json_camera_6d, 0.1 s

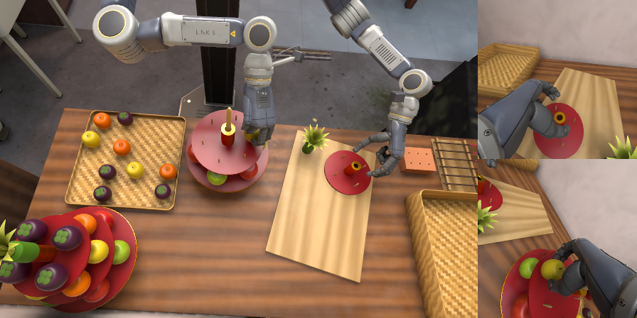R 40 -74 692, -26 41 87, 29 89 -34, 41, tips 13 17 124, 24 73 125, 5 72 125, -10 43 55, -22 42 50. L 367 6 768, -62 50 61, -38 -87 33, 65, tips 15 -7 125, 24 -87 125, 7 -86 126, -10 -40 66, -22 -39 60. Base. Camera 809, 6 -37 -93
{"right": {"position": [0.040, -0.074, 0.692], "rotation": [0.921, -0.171, 0.350, 0.295, 0.894, -0.338], "gripper": 0.041, "thumb": [0.013, 0.017, 0.124], "index": [0.024, 0.073, 0.125], "middle": [0.005, 0.072, 0.125], "ring": [-0.010, 0.043, 0.055], "little": [-0.022, 0.042, 0.050]}, "left": {"position": [0.367, 0.006, 0.768], "rotation": [-0.691, 0.030, -0.722, -0.378, -0.866, 0.326], "gripper": 0.065, "thumb": [0.015, -0.007, 0.125], "index": [0.024, -0.087, 0.125], "middle": [0.007, -0.086, 0.126], "ring": [-0.010, -0.040, 0.066], "little": [-0.022, -0.039, 0.060]}, "base": [0.000, 0.000, 0.000]}

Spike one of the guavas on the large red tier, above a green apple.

{"right": {"position": [0.039, -0.089, 0.664], "rotation": [0.921, -0.172, 0.349, 0.294, 0.894, -0.338], "gripper": 0.045, "thumb": [0.013, 0.015, 0.124], "index": [0.024, 0.077, 0.125], "middle": [0.005, 0.076, 0.125], "ring": [-0.011, 0.042, 0.056], "little": [-0.022, 0.042, 0.050]}, "left": {"position": [0.367, 0.005, 0.768], "rotation": [-0.691, 0.029, -0.722, -0.378, -0.866, 0.327], "gripper": 0.065, "thumb": [0.015, -0.007, 0.125], "index": [0.024, -0.087, 0.125], "middle": [0.007, -0.087, 0.126], "ring": [-0.010, -0.040, 0.066], "little": [-0.021, -0.039, 0.060]}, "base": [0.000, 0.000, 0.000]}
